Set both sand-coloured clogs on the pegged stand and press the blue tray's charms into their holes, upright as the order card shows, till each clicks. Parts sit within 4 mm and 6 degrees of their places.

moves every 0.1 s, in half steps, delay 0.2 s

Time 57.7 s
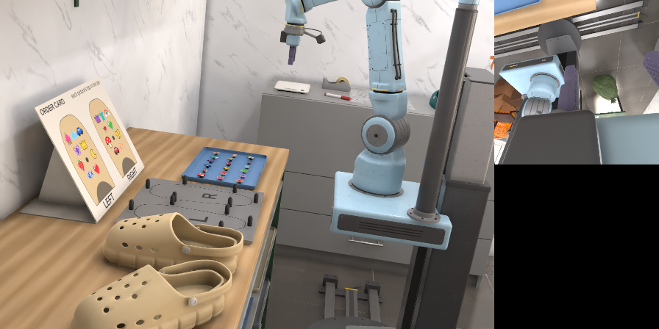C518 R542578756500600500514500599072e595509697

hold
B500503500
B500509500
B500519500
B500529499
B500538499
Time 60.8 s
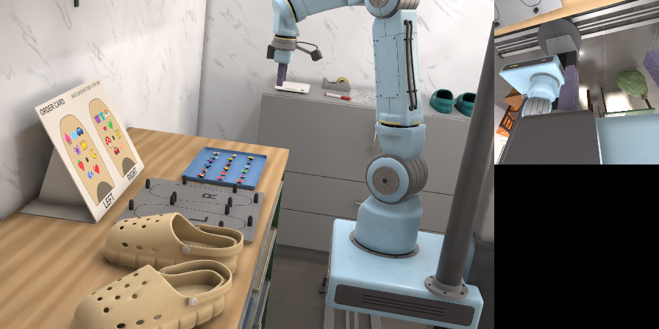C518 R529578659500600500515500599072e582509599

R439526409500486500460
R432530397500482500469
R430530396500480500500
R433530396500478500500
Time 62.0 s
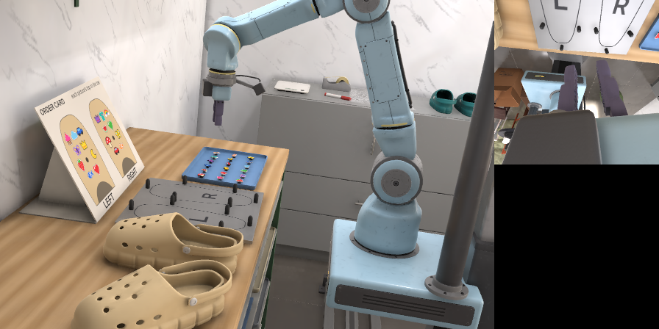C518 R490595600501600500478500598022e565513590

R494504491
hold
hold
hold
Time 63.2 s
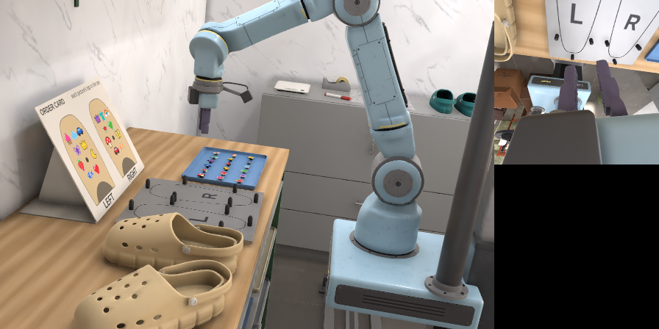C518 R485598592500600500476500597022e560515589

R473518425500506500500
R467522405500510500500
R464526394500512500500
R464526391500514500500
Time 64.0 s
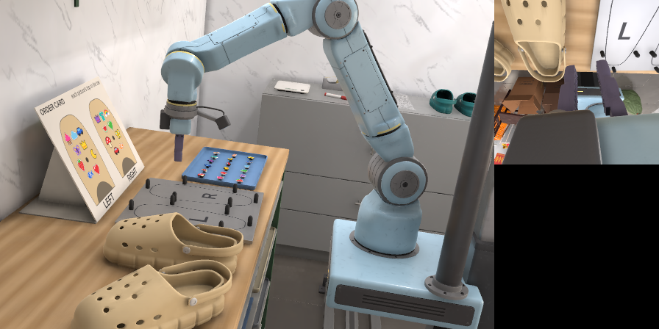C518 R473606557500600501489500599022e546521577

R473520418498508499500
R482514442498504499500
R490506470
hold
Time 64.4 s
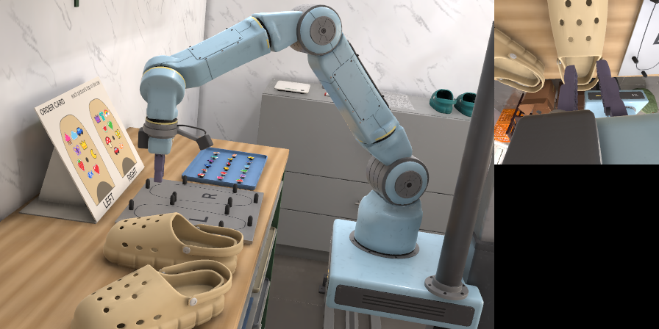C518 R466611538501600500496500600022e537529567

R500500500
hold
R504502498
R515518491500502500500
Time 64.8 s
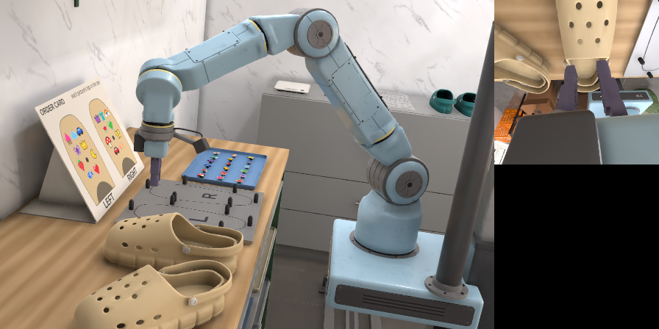C518 R465611535501600500496500600022e535531565

R530536478500506500500
R548560464500510500500
R559574457499514502500
R553570462499512502500
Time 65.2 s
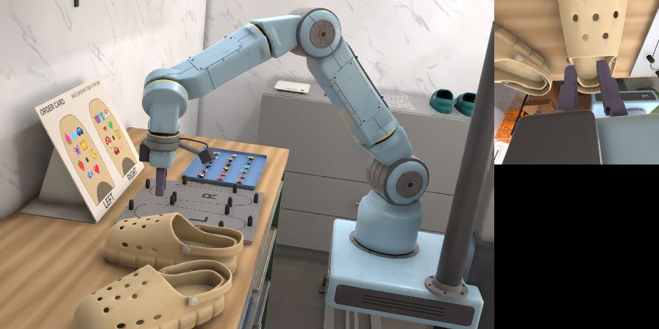C518 R470617532500600500499500600022e536531564

R535550477500508500500
R516528489
hold
hold
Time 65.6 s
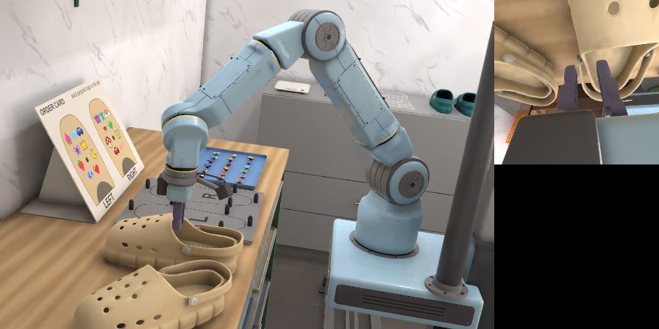C518 R479630525500600500507500600022e538531558

hold
R498518503
R497538505
R496550502
R499552502
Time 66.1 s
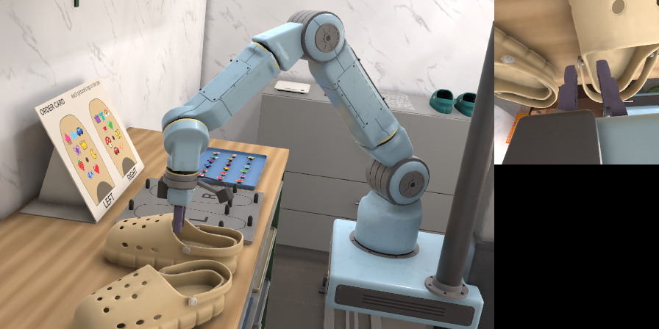C518 R479632525500600500507500600022e537532558

R500544504
R500532507
R501516505
hold
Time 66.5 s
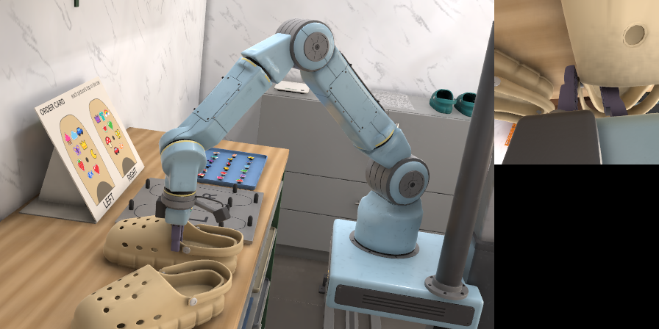C518 R479642526500600500507500600022e532537556

hold
R500500500500498500478
hold
hold
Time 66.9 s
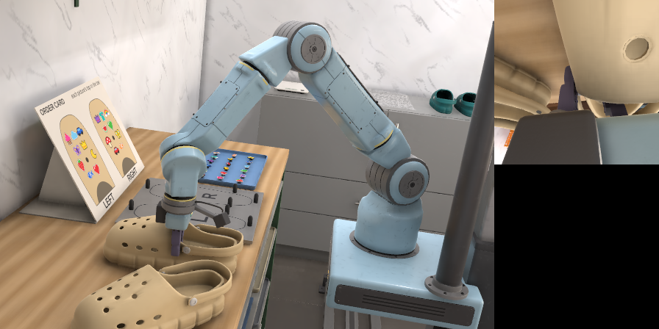C518 R479644526500600500507500600022e531537556

hold
hold
hold
R501498498
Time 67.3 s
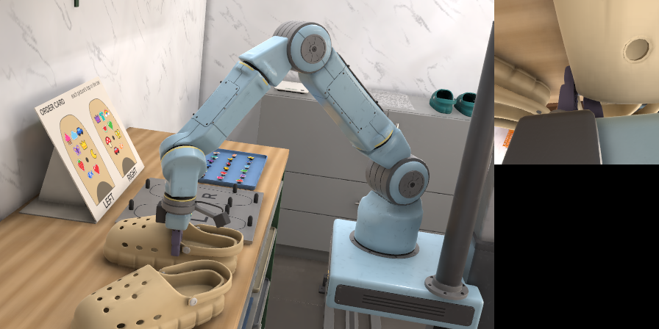C518 R479644527500600500506500600007e531537556

R501486498
R500470500
R499454502
R502444501502500501500
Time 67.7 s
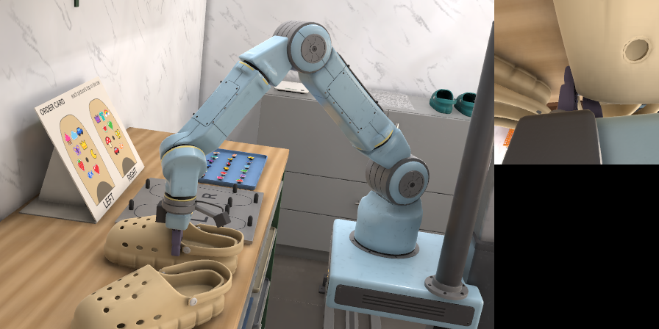C518 R479643526500600499506501600006e532537556

R502446501
R500456500
R497476501
hold
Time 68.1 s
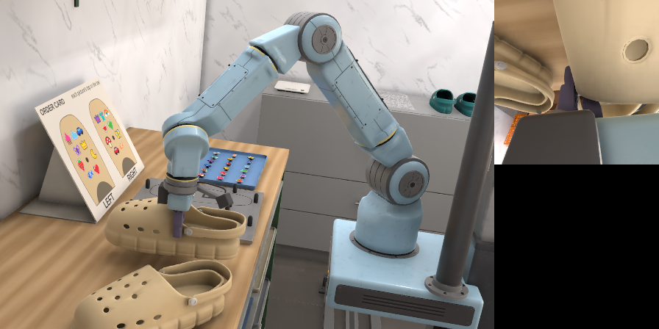C518 R480633526500600500506500600006e537532558

hold
hold
hold
R502498515
R504494535
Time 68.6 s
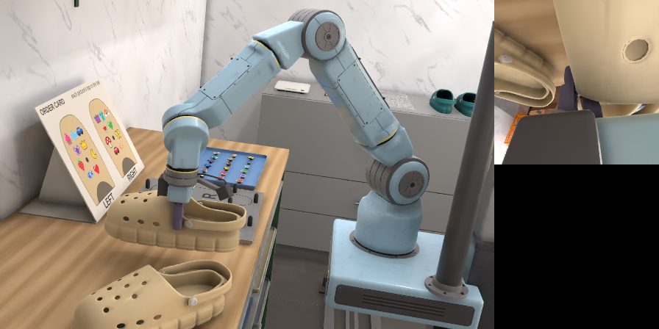C518 R479630526500600500506500600006e538531559

R507490565
R508488587
R508488599
R508490601
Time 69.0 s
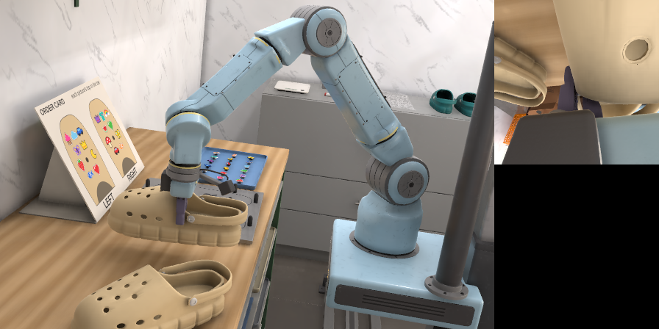C518 R480629534500600500506500600006e539529563

R511490601
R510492602
R508492601
R508496601
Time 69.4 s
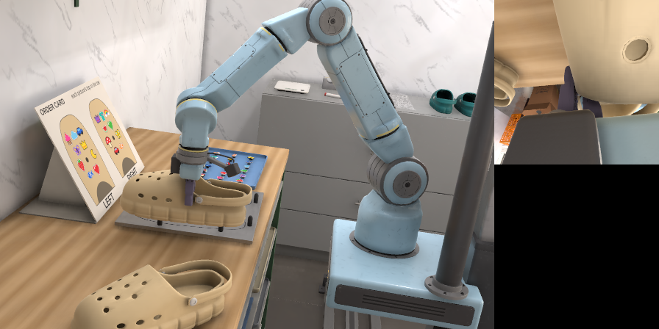C518 R482627555500600499506501600006e543524574

R511496601503498499500
R510500602
R509504600
R510506602
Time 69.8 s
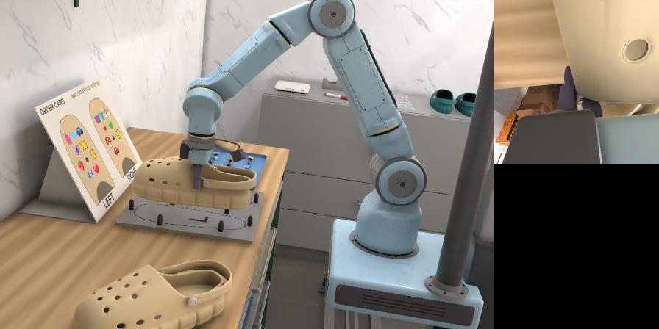C518 R484626578500600500505500600006e546521584

R510510602
R509514600
R508516594
R507516584
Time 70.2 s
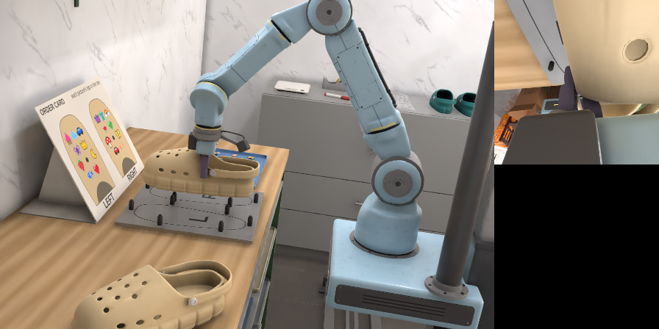C518 R487627599500600500505500600006e547521593

R505518561500498500500
R504516540
R503510518
hold
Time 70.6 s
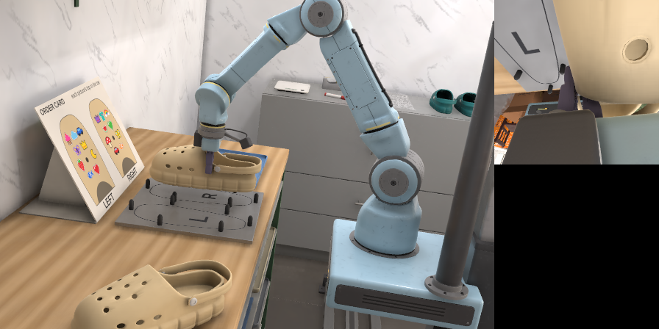C518 R488631617500600500504500600006e546524602

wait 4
R498498499
hold
hold
hold
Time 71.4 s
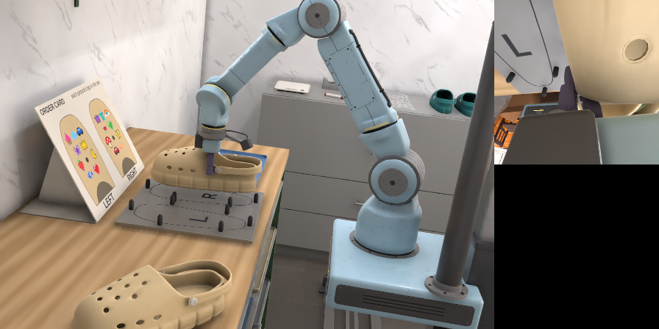C518 R489633619500600500504500600006e545524603

R499504497
R498512496500498500500
R497520498
R498524499
R500524500
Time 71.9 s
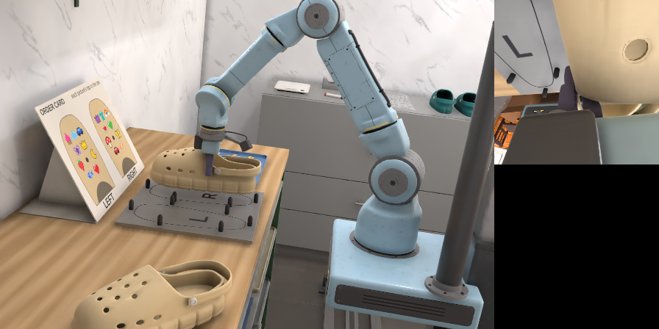C518 R488634619500600499504501600006e544525604

R500522500
R500520500
R500518500
R500510500
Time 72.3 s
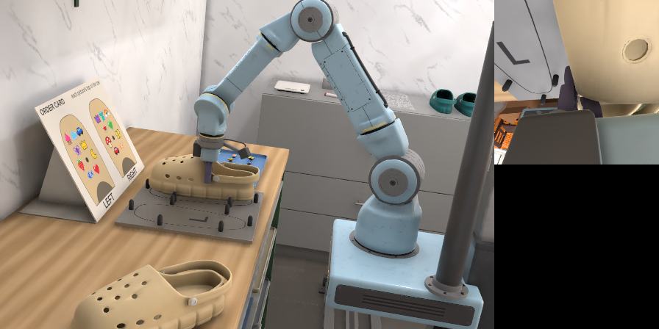C518 R488639619500600499503501600006e541527605

hold
hold
R500506500500500500516
hold
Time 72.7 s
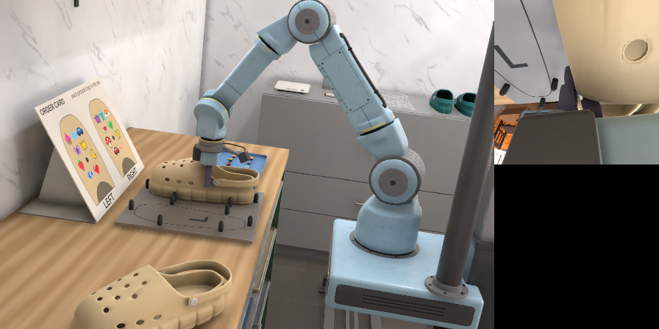C518 R488641619500600500503500600006e540528605

R500502500
hold
R499490497
R499478495
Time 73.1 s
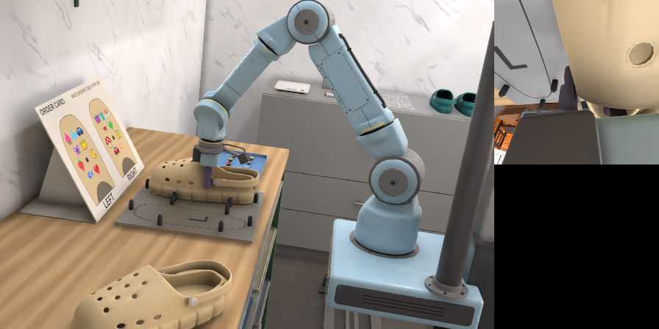C518 R488642619500600499503501600022e540529605

R499460495
R499444497
R497444475500498500500
R493458430500496500500
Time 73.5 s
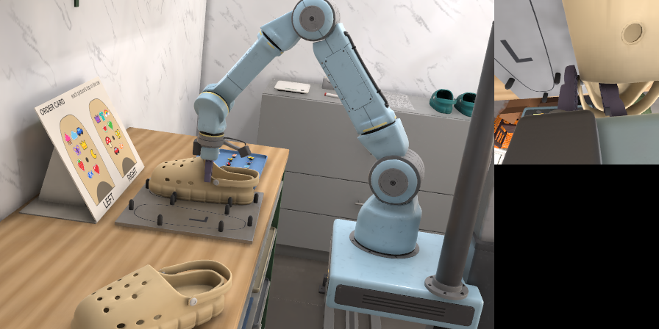C518 R488636618500600500503500600022e542526604

R486474396500492500500
R485482383500488500500
R485484378500484500500
R485484378500480500500
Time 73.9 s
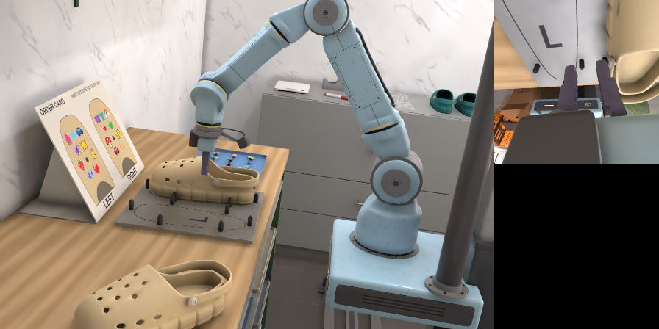C518 R486627602500600500499500600022e547522596

R485484378500478500500
R484484380500480500500
R484486380500480500500
R484486380498480499500
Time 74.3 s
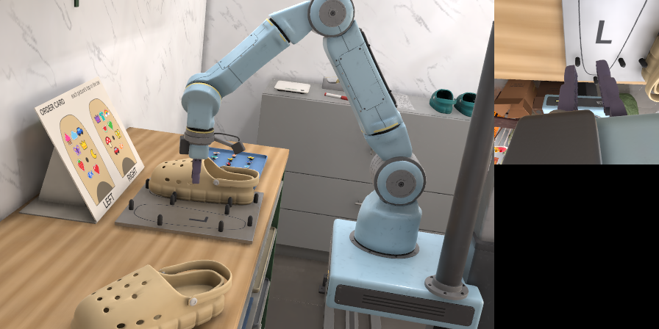C518 R482624575500600500484500599022e546521585

R485486376498478499500
R485486378500480500500
R484486377500480500500
R484486380500480500500
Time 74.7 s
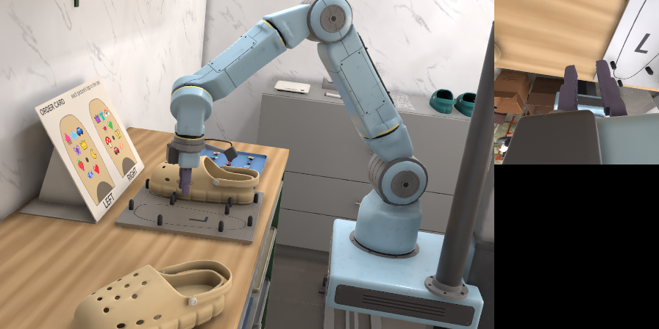C518 R479620549500600500469500595022e543524575

R484486380500480500500
R485486378499480502500
R486486381499480502500
R484486380500478500500
